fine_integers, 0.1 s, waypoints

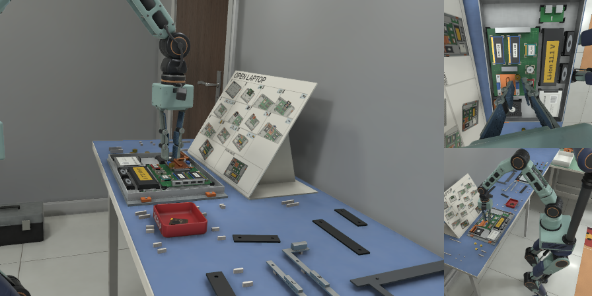R 505 -110 59, 1 0 -100, -100 7 -1, 22. Base. Camera -89 -987 329, 65 73 -23, 76 -65 7
50484,-11007,5882,-21414,22893,-27,2200,0,0,0

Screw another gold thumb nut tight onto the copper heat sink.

51881,-5345,6738,-26954,16012,-7,2200,48,40,0
